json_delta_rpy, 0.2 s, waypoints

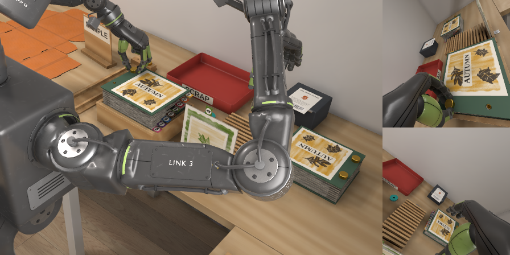R 447 -355 1104, 0 1 -100, 100 -1 0, 96, tips 15 -12 123, 21 106 124, 4 106 125, -13 107 122, -28 104 102. L 504 78 914, 0 1 -100, -49 87 0, 13, tips 13 -32 123, 24 -60 125, 6 -60 125, -10 -41 59, -21 -40 54. Base. Camera -381 -715 1632, 66 43 -62, 59 -80 7

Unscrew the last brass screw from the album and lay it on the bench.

{"right": {"position": {"x": 0.1, "y": -0.2, "z": 0.2}, "rotation": {"roll": 0.3, "pitch": 0.0, "yaw": 0.2}}, "left": {"position": {"x": -1.6, "y": -1.2, "z": 0.0}, "rotation": {"roll": -0.2, "pitch": 0.1, "yaw": 37.0}, "grip": 0.00, "thumb": {"thumb_x": 3.3, "thumb_y": -11.7, "thumb_z": -3.5}, "index": {"index_x": -1.5, "index_y": 7.7, "index_z": -2.3}, "middle": {"middle_x": 0.1, "middle_y": 4.6, "middle_z": -1.8}, "ring": {"ring_x": 0.0, "ring_y": -0.7, "ring_z": -2.4}, "little": {"little_x": 0.0, "little_y": -0.5, "little_z": -2.0}}, "base": {"forward": 0.0, "left": -0.2, "turn_left": 0.0}}
